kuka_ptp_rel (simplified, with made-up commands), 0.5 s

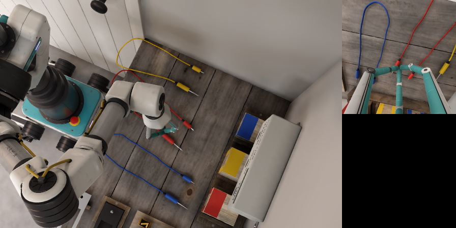R joints 137 18 -123 129 100 -60 29, 495 -5 69, 16 -6 -99, 34 94 0, 1, tips 0 -8 200, 8 4 200, -3 3 200. Torso joints 237. Base. Camera 610 -214 1508, -8 18 -98, 92 40 0

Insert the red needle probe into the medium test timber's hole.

PTP_REL {A1 -1.22, A2 0.65, A3 -1.63, A4 1.97, A5 -3.61, A6 1.34, A7 0.52}
GRIP(29.3)
SET_thumb({thumb_x 0.0, thumb_y -15.6, thumb_z 0.5})
SET_index({index_x 11.7, index_y 6.5, index_z -0.4})
SET_middle({middle_x -16.1, middle_y 9.5, middle_z 0.6})
